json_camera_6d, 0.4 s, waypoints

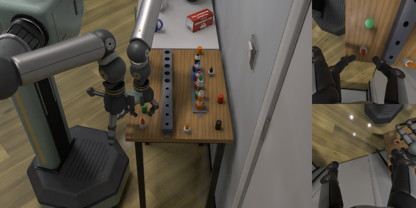R -120 62 1176, 1 69 73, 25 -70 66, 126, tips 0 -75 145, 23 74 147, 0 74 147, -23 74 147. L -53 37 1447, 0 68 73, 100 -4 3, 41, tips 0 30 145, 23 -101 131, 0 -28 147, -23 -100 132. Base. Camera 1156, -1 -69 -73
{"right": {"position": [-0.120, 0.062, 1.176], "rotation": [-0.967, -0.181, 0.179, 0.255, -0.704, 0.663], "gripper": 0.126, "thumb": [0.000, -0.075, 0.145], "index": [0.023, 0.074, 0.147], "middle": [0.000, 0.074, 0.147], "ring": [-0.023, 0.074, 0.147]}, "left": {"position": [-0.053, 0.037, 1.447], "rotation": [-0.054, -0.732, 0.680, 0.999, -0.043, 0.034], "gripper": 0.041, "thumb": [0.000, 0.030, 0.145], "index": [0.023, -0.101, 0.131], "middle": [0.000, -0.028, 0.147], "ring": [-0.023, -0.100, 0.132]}, "base": [0.000, 0.000, 0.000]}

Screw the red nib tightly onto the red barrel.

{"right": {"position": [-0.119, 0.061, 1.176], "rotation": [-0.967, -0.181, 0.180, 0.255, -0.703, 0.664], "gripper": 0.126, "thumb": [0.000, -0.075, 0.145], "index": [0.023, 0.074, 0.147], "middle": [0.000, 0.074, 0.147], "ring": [-0.023, 0.074, 0.147]}, "left": {"position": [-0.054, 0.052, 1.460], "rotation": [-0.054, -0.731, 0.680, 0.999, -0.042, 0.034], "gripper": 0.027, "thumb": [0.000, 0.022, 0.145], "index": [0.023, -0.103, 0.129], "middle": [0.000, -0.020, 0.147], "ring": [-0.023, -0.102, 0.129]}, "base": [0.000, 0.000, -0.001]}
